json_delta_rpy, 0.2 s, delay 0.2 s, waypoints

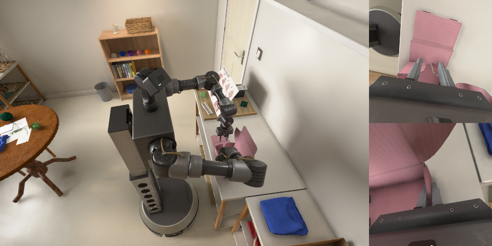R 515 -176 49, 61 -2 -79, -3 -100 0, 9. L 499 91 79, 0 0 -100, 100 -3 0, 40. Base. Camera 107 -677 1127, 10 69 -72, 98 -20 -5

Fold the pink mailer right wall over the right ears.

{"right": {"position": {"x": 0.1, "y": 0.4, "z": 0.3}, "rotation": {"roll": 0.3, "pitch": -0.1, "yaw": -0.8}, "grip": 0.00}, "left": {"position": {"x": -1.8, "y": -50.6, "z": -14.6}, "rotation": {"roll": -0.1, "pitch": -0.7, "yaw": 1.3}, "grip": 0.63}, "base": {"forward": -0.1, "left": 0.0, "turn_left": 0.0}}
